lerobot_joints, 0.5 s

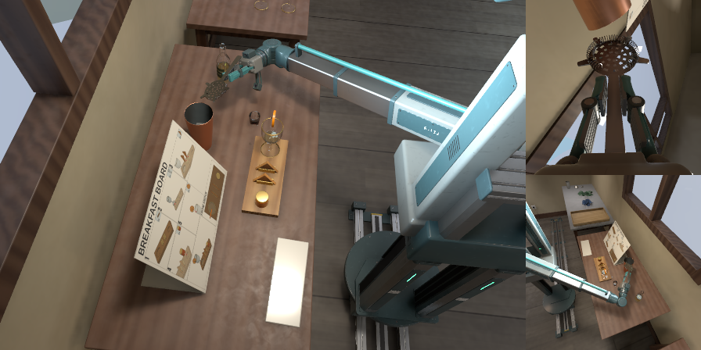R joints -53 76 187 184 100 -94 -80, 357 772 1026, -80 57 19, -48 -79 39, 15. Torso joints 696. Base. Camera -611 608 2046, 51 1 -86, 10 -99 4
{"j1.pos": -52.7, "j2.pos": 75.9, "j3.pos": 187.1, "j4.pos": 183.9, "j5.pos": 100.2, "j6.pos": -94.1, "j7.pos": -80.1, "grip.pos": 16, "t1.pos": 695.7, "forward.pos": 0.0, "left.pos": 0.0, "turn_left.pos": 0.0}

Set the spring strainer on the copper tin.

{"j1.pos": -58.4, "j2.pos": 75.5, "j3.pos": 194.5, "j4.pos": 191.3, "j5.pos": 104.3, "j6.pos": -94.8, "j7.pos": -103.4, "grip.pos": 0, "t1.pos": 695.7, "forward.pos": -0.1, "left.pos": 0.0, "turn_left.pos": 0.0}
